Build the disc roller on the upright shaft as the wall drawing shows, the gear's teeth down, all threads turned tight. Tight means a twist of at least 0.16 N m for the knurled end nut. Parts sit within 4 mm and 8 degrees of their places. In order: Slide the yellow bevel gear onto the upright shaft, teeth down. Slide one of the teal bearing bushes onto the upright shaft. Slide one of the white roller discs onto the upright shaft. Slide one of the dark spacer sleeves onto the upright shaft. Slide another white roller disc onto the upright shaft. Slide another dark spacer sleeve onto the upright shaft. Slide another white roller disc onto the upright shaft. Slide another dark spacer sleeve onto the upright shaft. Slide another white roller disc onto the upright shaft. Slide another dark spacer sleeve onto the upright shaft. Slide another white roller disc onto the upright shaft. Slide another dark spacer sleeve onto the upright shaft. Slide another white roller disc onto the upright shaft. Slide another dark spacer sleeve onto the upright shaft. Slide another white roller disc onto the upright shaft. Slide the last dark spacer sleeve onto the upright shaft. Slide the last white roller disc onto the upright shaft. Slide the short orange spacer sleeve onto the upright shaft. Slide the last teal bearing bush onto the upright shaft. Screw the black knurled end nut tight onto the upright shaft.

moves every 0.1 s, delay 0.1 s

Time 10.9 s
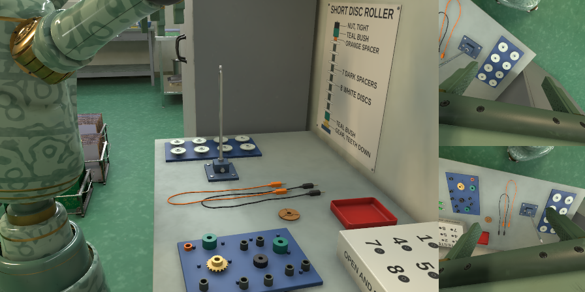C521 R471511468499600500445499583110e480490405 L450524543499600500445499584110e393474586

hold
B500497495
B501489481
R500500498 B502479463
B502472450
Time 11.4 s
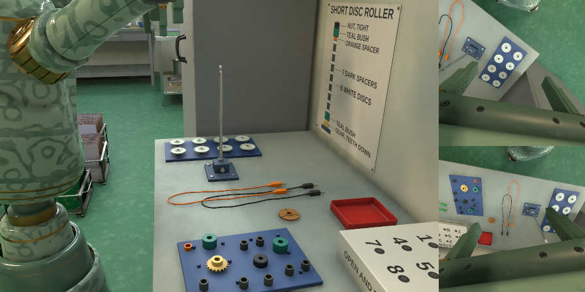C521 R472511463500600500448500586110e479490401 L454524538500600500449500586110e397474583

L501499496 B502467442
B502466440
B502470447
B502476458
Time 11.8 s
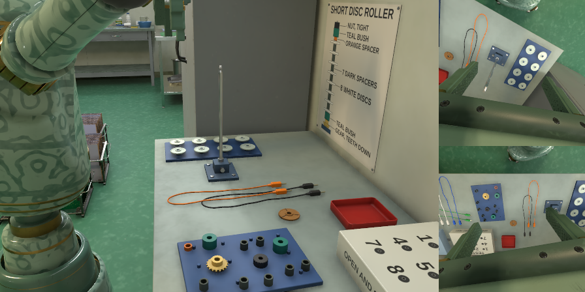C521 R476511432499600501464499593110e473490373 L471524510499600500465499594110e421474566

B501486476
hold
hold
hold
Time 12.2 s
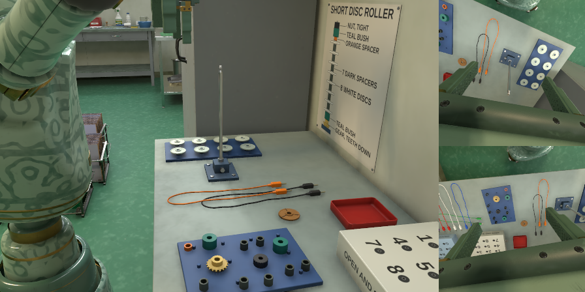C521 R476511422500600501470499595110e468490359 L476524499499600501470499595110e433474556

hold
hold
hold
hold
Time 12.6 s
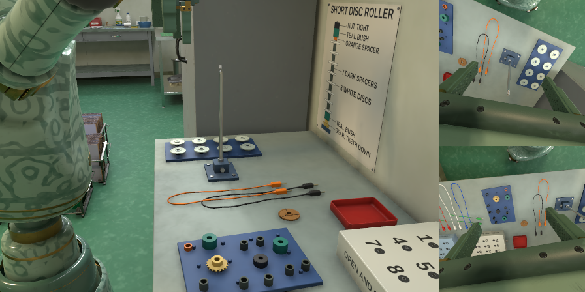C521 R476511422499600501470499595110e468490359 L476524499499600500470499595110e433474556

hold
R500500499
hold
R499497500 L499497500e504505502
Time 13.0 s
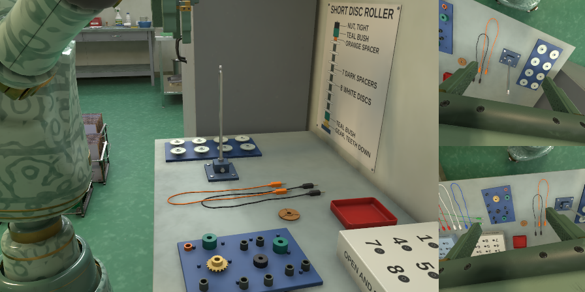C521 R476511422500600501470499595110e468490359 L476524500499600500470499595110e432474556

R498491500e495489499 L498491500e504502503
R498483500e491479498 L498483500e499489500
R497476499500500499500e491473499 L498476500e494478496
R498473499e491472500 L498473499e492474494
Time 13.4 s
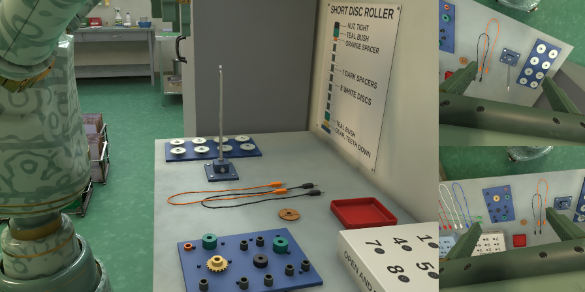C521 R475506422500600501469499595110e466485359 L475519500499600500470500595110e433473557

R500477500e493476500 L500478500e494478495
R501482501e495479500 L501482500e496481497
R501482500e495478499 L501482501e497481497
R500484500e495479499 L500484501e497482498
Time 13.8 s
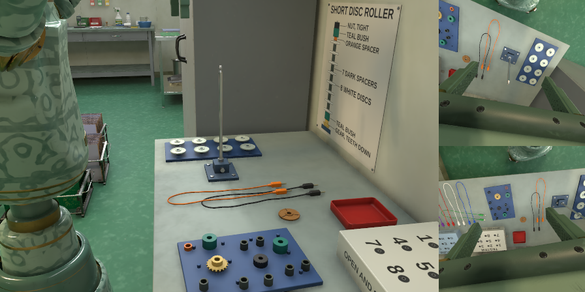C521 R475496422500600501469499595110e462474359 L475509499499600500470500595110e430463554

R500491500500500500500e497486499 L500492500e499488499
Le501496500
hold
hold
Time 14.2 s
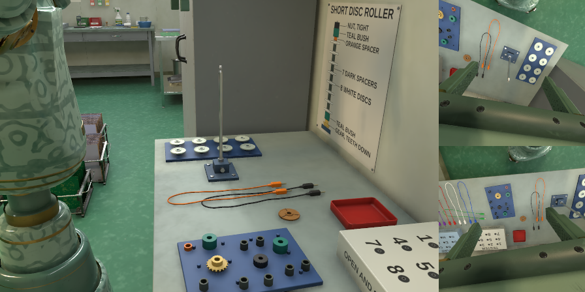C521 R476493422500600501469499595110e461467358 L476506500499600500470499595110e430457554

hold
R499499500
R502502502502500502500 L500502503501503499500
R507507504506500505500 L501506507502506497500
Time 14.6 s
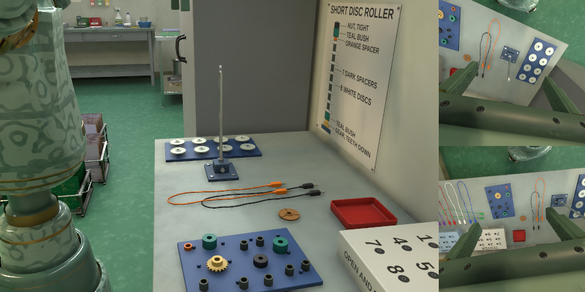C521 R476493422500600501469499595110e461468358 L476506500500600501471499596110e430458554

R512512506511501509500 L501511512502510496500
R516517509516502512500 L501516516503515495500
R519522514521504515500 L501521521505519494500
R521526518526506517500 L501524524506523493500
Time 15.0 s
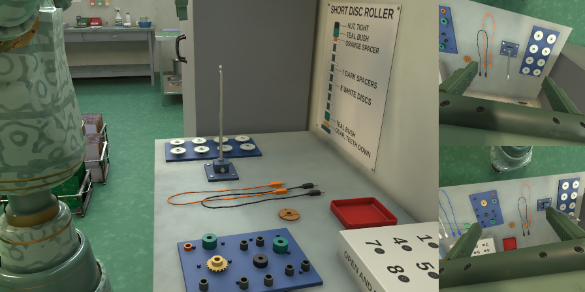C521 R482499426484597521473476593110e464476356 L476512506507600504489497599110e430462559

R521526521529509517500 L500525524507524493500
R520524522531513517500 L499525524508524493500
R518521520530516516500 L498524523508523494500
R518518519528519515500e485526483 L498523522508522495500
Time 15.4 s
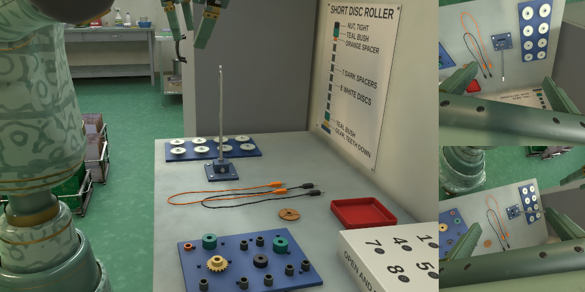C521 R491510435469572562498434575110e465493351 L477524517520597510525485596110e428473571

R518514517526521515500e483520484 L498522521508521496500
R518511515524522516500 L498521521508520497500
R520510511522524516500 L497520520508519498500
R523510507520527517500 L497519519509519498500
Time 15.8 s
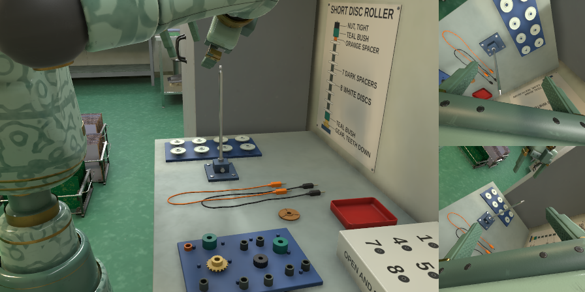C521 R500516442480536591535416541110e459503344 L476534526529595513553473581110e425484580

R525511502517529518500 L497519519510519498500
R525511498515529519500 L497518519510518498500e489523512
R526514493512530520500 L497518518511518499500e489524512
R526517490509530521500 L497517517511518500500
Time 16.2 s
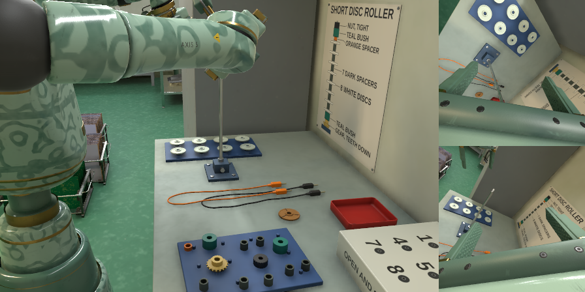C521 R511521442515511598567426498110e452507340 L475542534536592517572461557110e420494586

R525520486506530522500 L497516517512518500500
R523523483504529523500 L497515516513518500500
R519527480502529524500 L497514515513518501500
R515531477500529525500 L497514515514519503500
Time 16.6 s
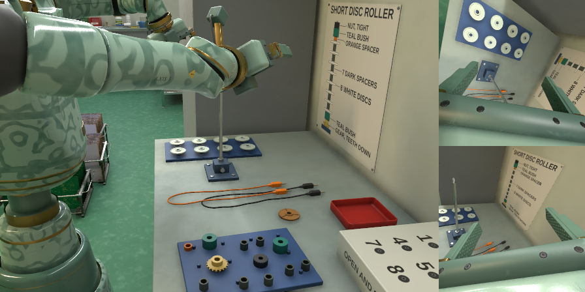C521 R523531436552516584579454460110e447509337 L474549541541588523585453526110e415503590

R510532475498527525500 L497513514514519503500
R505533474497527525500 L497512513515520503500
R501532472496527526500 L497511511516522504500
R496531470496526527500 L497510511517523505500
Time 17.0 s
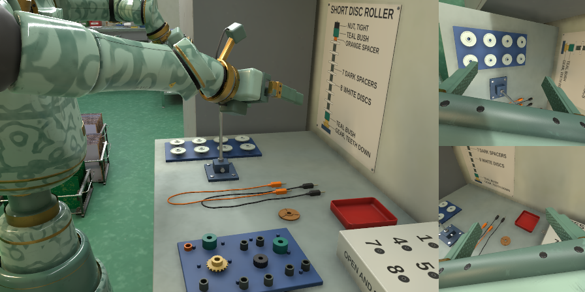C521 R527546424571542557568482429110e446508336 L473555547545584529589456488110e411508592

R491528467495525526500 L498509510517524506500
R488525465494526526500 L498508508518525507500
R485520463495526526500 L497507507519525507500
R482516463495524524500 L498506507519525508500
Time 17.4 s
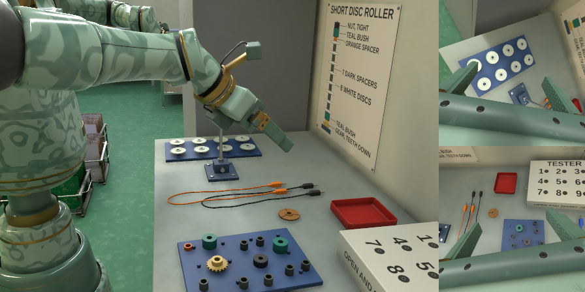C521 R523558409564572526539498408110e446508337 L472559551549581533580474446110e407511594

R483510467495520520500 L498505505516522507500
R485505473496515516500 L498504504513518506500
R489502481498510511500 L498502503509513504500
R493500488499507507500 L499501501505508502500
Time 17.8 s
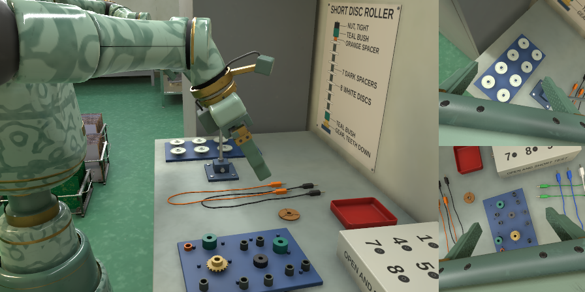C521 R516562396546589507514501401110e446507336 L471561553552578536560496420110e405513594

R496499494 L499500500503504501500
R499499499499501501500
L500500500
hold
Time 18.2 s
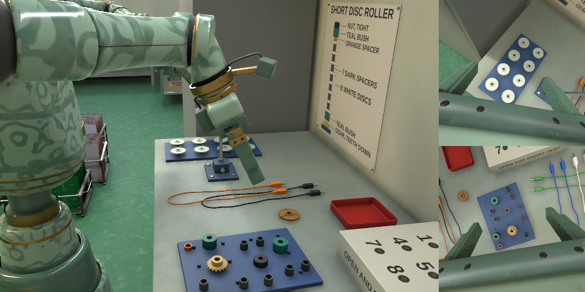C521 R514562394542591504509500400110e445506336 L471561554552577536556500417110e404513595

hold
hold
R498505500500500498460 L501505499500500500460
R496512501500501497460 L504513498500501499460
R494522503500503495460 L507522496501503498460
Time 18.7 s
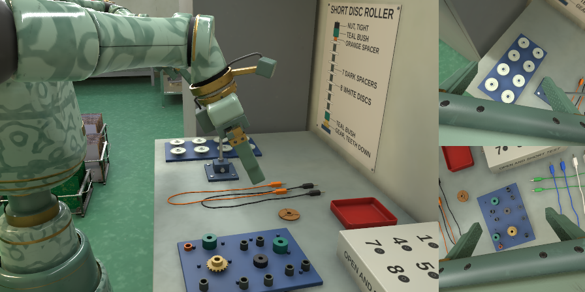C521 R514563394543590504509500400095e445506336 L471562553552577536556500417108e405513594

R491531505501503493463 L509531494501504498486
R489535506501503491500 L511536493501505498500
R488536506501504491500 L511538493501505497500
R488537507501504491500 L511539493502505497500
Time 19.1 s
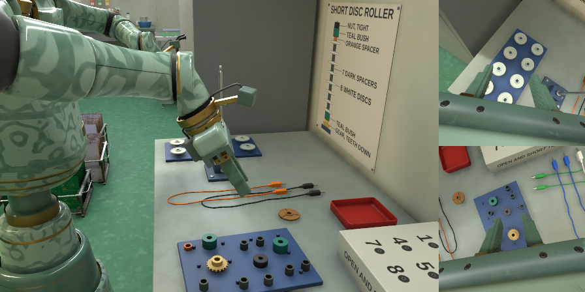C521 R511576395552586502504500400033e445509336 L475575551556576534552500414063e407521592

R488537507500504491500 L511539493502505497500
R488537506500504491500 L511539492501505497500
R488536506500504491500 L511539492501505497500
R488534506500503491500 L510536492501505497500
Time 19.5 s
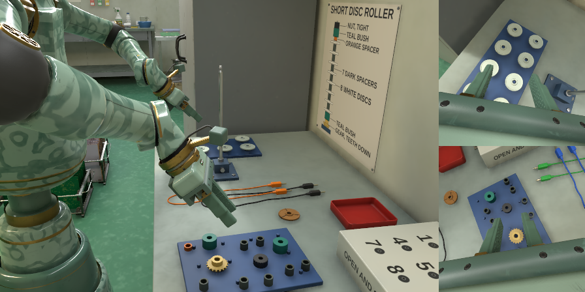C521 R506592398562578498497500400033e450516339 L481593548561573531546500411063e410531588

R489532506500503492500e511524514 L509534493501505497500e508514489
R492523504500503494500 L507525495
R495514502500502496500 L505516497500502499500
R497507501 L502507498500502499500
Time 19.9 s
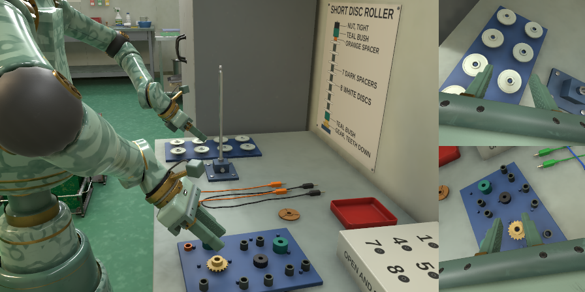C521 R502606400571570495492500400033e454527345 L485607545565570529540500409063e413537583

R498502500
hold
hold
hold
